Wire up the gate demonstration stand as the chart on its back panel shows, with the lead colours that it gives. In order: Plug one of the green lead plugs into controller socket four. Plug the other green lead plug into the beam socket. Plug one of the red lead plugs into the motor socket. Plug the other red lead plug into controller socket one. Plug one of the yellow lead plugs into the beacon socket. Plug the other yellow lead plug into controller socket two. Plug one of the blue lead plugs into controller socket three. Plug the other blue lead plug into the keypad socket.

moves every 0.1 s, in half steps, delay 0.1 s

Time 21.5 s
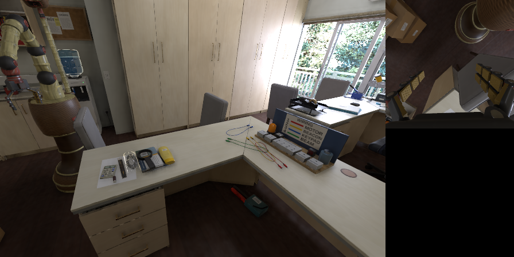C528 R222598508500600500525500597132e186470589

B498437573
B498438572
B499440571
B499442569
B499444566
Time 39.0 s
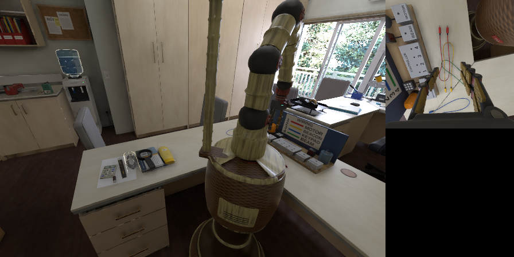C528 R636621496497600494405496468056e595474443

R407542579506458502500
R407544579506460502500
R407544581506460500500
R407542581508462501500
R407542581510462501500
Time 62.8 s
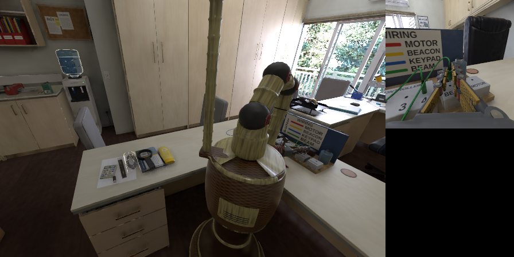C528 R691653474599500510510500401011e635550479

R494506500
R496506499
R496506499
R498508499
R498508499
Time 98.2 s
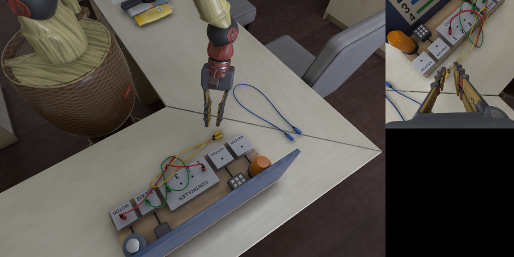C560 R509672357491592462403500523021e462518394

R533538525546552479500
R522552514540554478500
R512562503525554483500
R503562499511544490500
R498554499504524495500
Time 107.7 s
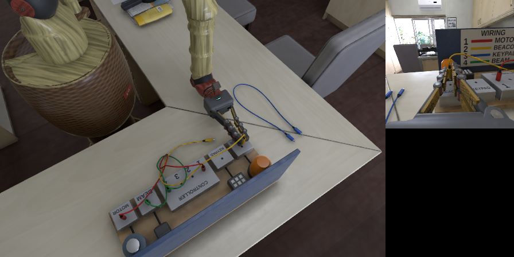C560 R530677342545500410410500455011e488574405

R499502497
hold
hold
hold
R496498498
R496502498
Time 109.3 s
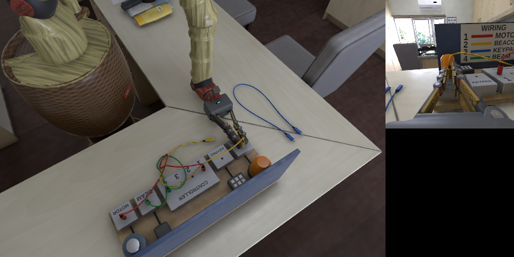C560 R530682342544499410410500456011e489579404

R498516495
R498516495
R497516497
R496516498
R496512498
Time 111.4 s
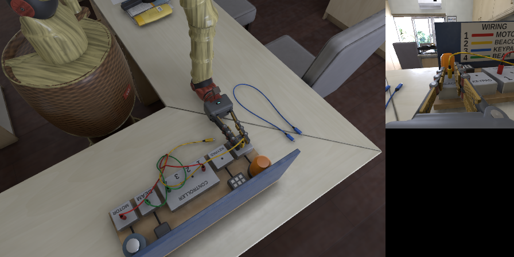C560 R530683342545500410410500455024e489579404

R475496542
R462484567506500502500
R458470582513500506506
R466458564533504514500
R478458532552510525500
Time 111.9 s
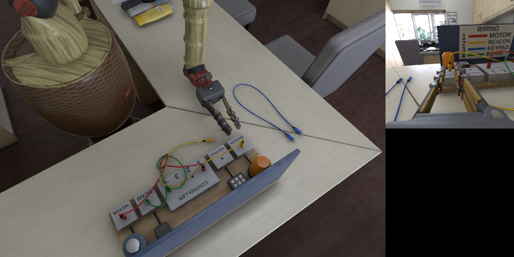C560 R523680357545507411411500455024e487573416

R481458503566524529500
R475466491569538526500
R471472487571550522500
R466482488572554516500
R464488487570554509500
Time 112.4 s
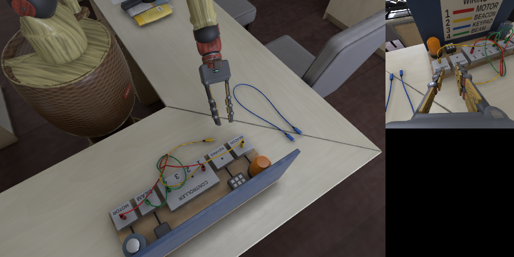C560 R516672358514563424402500483030e473532412

R463492484565554502500
R464494482561556494500
R465498485559558489500
R465500485555560484500
R466504483550564480500
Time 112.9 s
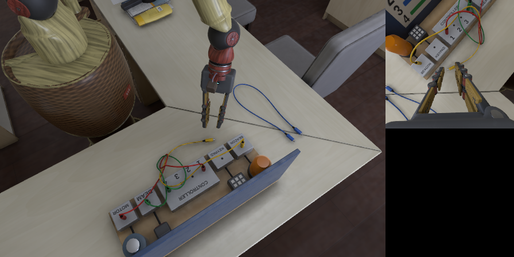C560 R507672354490594468405501532030e462517392

R469510482543570477500
R471516481533576475500
R478524486519582482500
R484534491508586491500
R494544498501582498500
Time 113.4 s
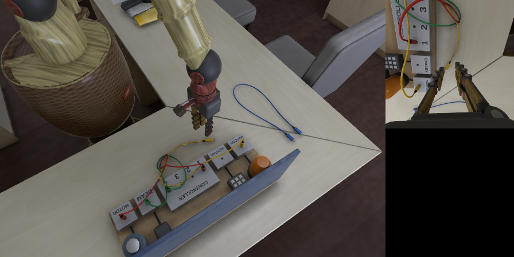C560 R500677351500600500445500584030e454515375

R496552500500576500500
R498550499500554500500
R498546499
R498530499498506499500
R497512501
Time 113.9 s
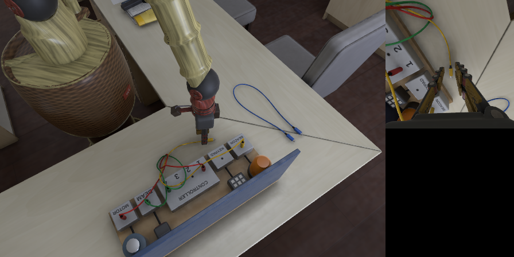C560 R500690350500600501489499599030e460525371

hold
R497496501
hold
R499500502
R501504503
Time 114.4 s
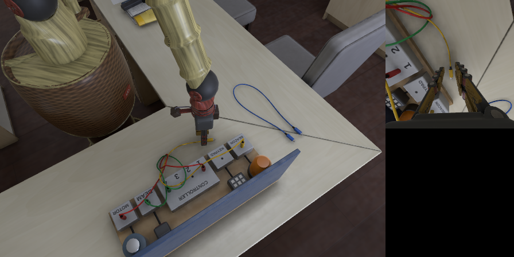C560 R500691350500600500489500599030e461526370

R503506503
R504506502
R504506502
R501506503
R501506503
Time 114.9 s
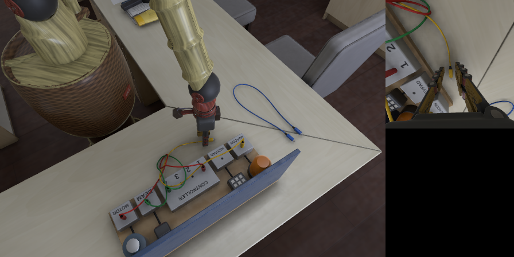C560 R501693351500600500489500599030e463528370

R501506503
R503506503
R503506503
R501506503
R500506500
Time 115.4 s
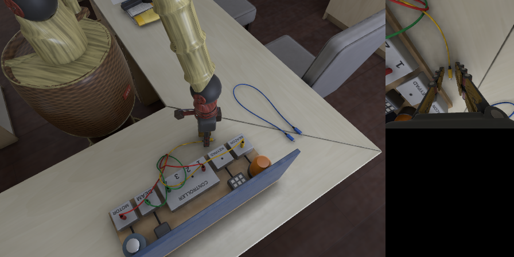C560 R502695351500600500489500599030e464530370

R500506500
R498506499
R497506501
R497506501
R497496501
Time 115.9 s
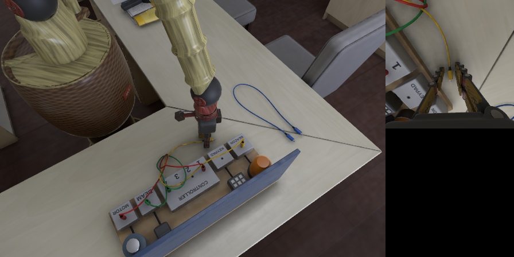C560 R502698351500600500489500599030e465532370

hold
hold
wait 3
R499498502
R500500500501500498470
hold
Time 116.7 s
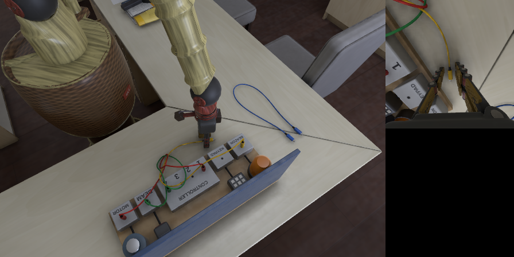C560 R502697351500600500489500599030e465532370

hold
hold
hold
hold
hold
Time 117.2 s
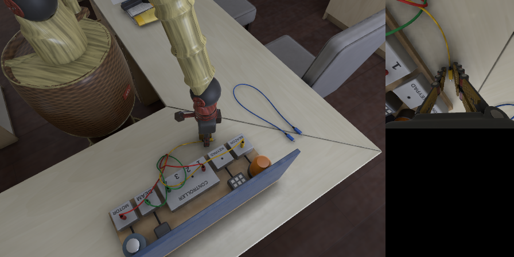C560 R502698351501600500489500599016e465532369

hold
hold
hold
hold
hold
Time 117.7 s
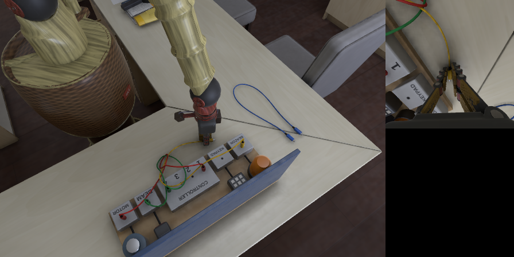C560 R502698351501600500489500599011e465532369

R497472501
R497446501498494504500
R492426499492476518500
R484428497482458536500
R483434493469448547500
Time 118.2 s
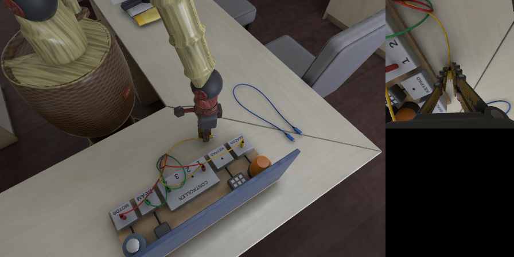C560 R501689351496600498482501598011e462526373

R484444491460446552500
R483452488452446551500
R481458488447446547500
R480462487444446543500
R480464485441448540500
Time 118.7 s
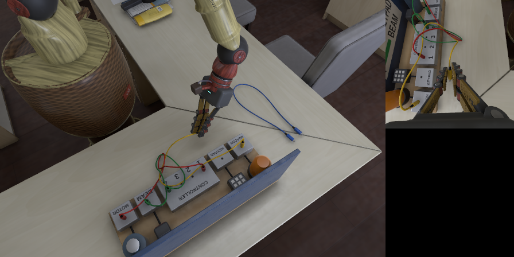C560 R497676349466583457437513576011e470527390

R480470480440448537500
R478478475440446537500
R479488469441444535500
R480498465443440532500
R480510461445436526500
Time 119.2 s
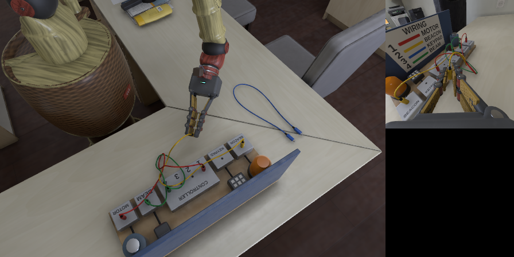C560 R492669343476538411406513531011e480542406

R482520457452434521500
R482532440465444511500
R486538426477458503500
R493532425489476500500
R501520437
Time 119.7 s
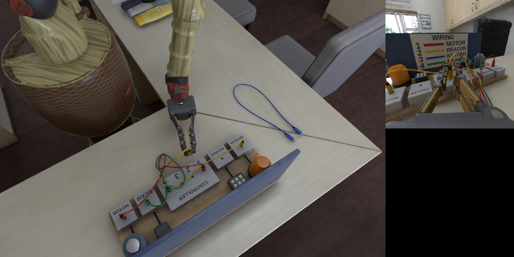C560 R488675330519502402402500481011e487571396

R506506457
R504500471
R502498481
R502498486
R500498489
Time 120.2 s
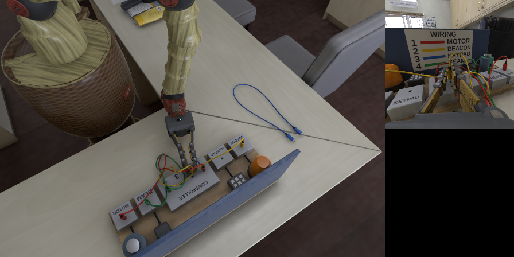C560 R489678319524500403403500476011e485574383

R499498493
R498498495
hold
hold
hold
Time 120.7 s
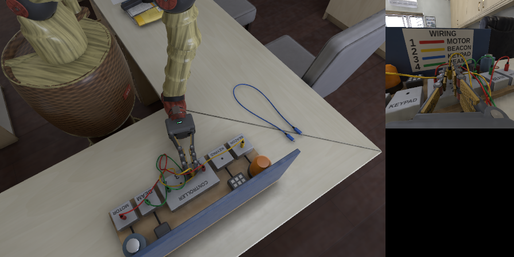C560 R489678317523500403403500477011e484574381

R498500499
R497504497
R497506497
R497508497
R498508499
R498508499
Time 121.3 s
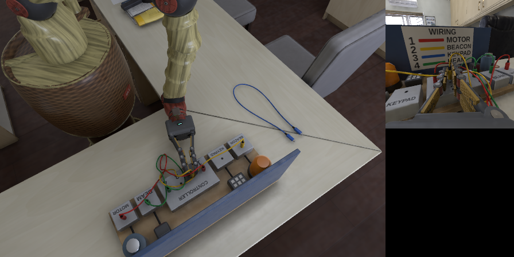C560 R489680316523500403403500477011e484576380

R498508499
R498510499
R498510499
R499512497
R499514497
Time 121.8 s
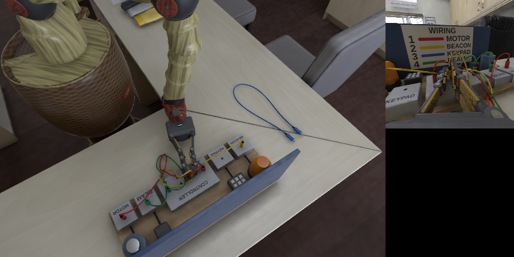C560 R489681317523499403403500477011e485579380

R499516497
R498512499
hold
R498508499
R498504499
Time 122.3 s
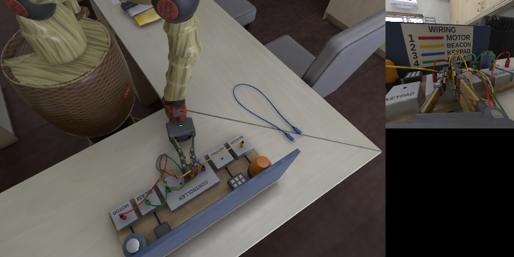C560 R489682317523498403403500477011e485580380

R498500499
R498498499
hold
hold
R497496501500500500500
hold
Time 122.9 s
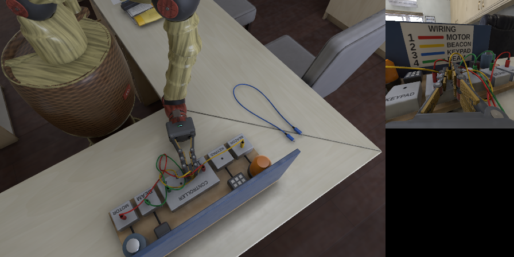C560 R489682316523500403403500477011e485579380

hold
hold
R497496501500500500513
hold
hold
hold
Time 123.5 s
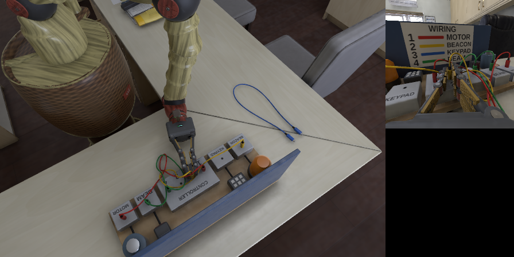C560 R489682316523500403403499477011e485579380

R498498499
hold
R499498502
R492496523501500498500
R486490548
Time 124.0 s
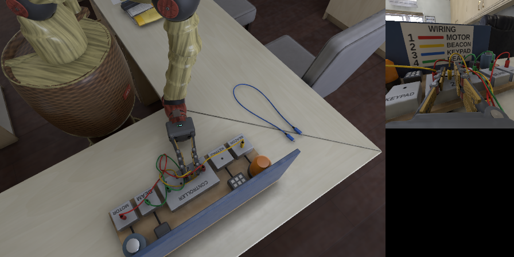C560 R489682317523500403403499477024e485579381

R480472576
R478448591
R484416576502508490500
R501390548503518477500
R542398540508526462500
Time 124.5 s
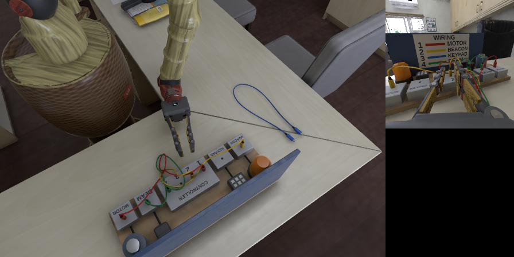C560 R485673335522500402403502478024e486570400

R576426550512530448506
R601460563518536438500
R608482568525542432500
R605494565532546431500
R600498561536546433500
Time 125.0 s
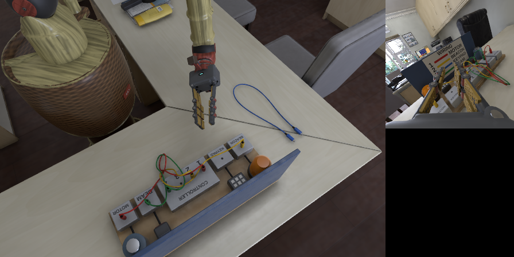C560 R504657349496509400412547508029e482549416

R595500557539546434500
R594500554543548436500
R596500546545548437500
R599500534547550437500
R603500519546552439500
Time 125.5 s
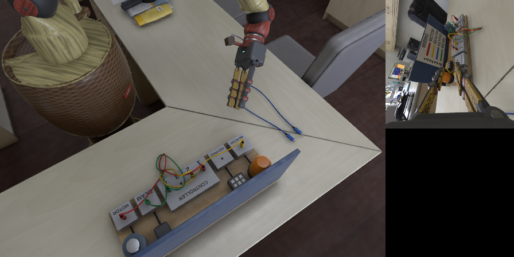C560 R530658364473550418464574557030e481542416

R607498500545552441500
R606500481545554441500
R607502464543556442500
R609514449542558444500
R607530444542558448500
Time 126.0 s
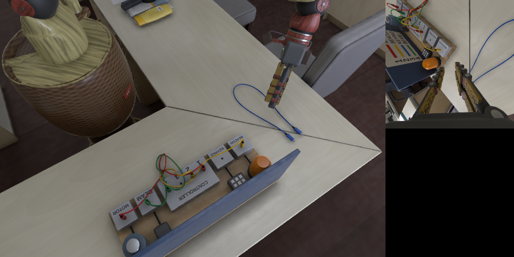C560 R558659364479588458532547582030e482542401

R582566453540552458500
R551600468537546470500
R522616485530538480500
R508608492523530486500
R499584497515518491500
